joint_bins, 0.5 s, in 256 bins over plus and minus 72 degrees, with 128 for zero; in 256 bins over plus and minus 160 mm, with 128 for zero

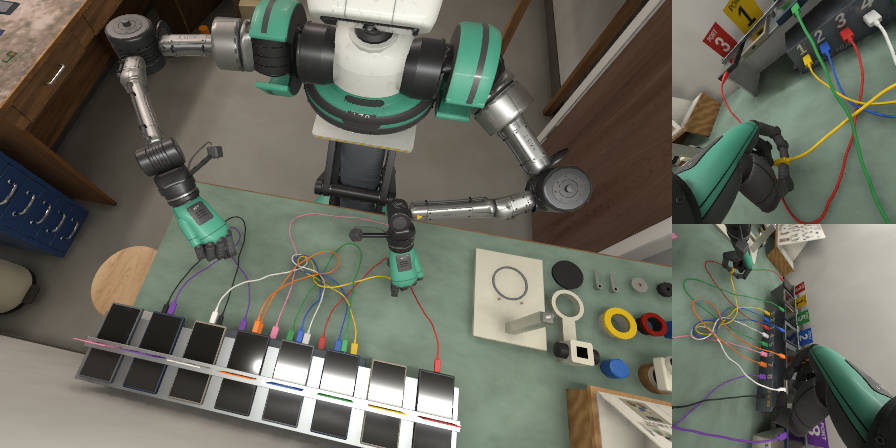R joints 114 82 -104 121 95 -49 -31, 476 -250 224, 31 -13 -94, 46 89 3, 9, tips 17 30 106, 18 64 107, 6 43 74, -10 40 66, -21 39 59. L joints 69 51 -92 127 29 -92 100, 404 157 29, -7 6 -100, -93 -37 4, 0, tips 17 -37 105, 23 -53 108, 6 -43 68, -10 -40 60, -21 -40 55. Torso joints 264. Base. Camera 671 56 909, -41 -9 -91, -20 98 0

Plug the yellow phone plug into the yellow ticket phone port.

124 111 122 138 107 144 189 30 128 128 128 128 128 128 128 128 128 128 128 128 128 128 128 134 152 135 134 160 145 110 0 129 128 128 128 128 128 128 128 126 128 127 127 127 127 126 127 128 128 128
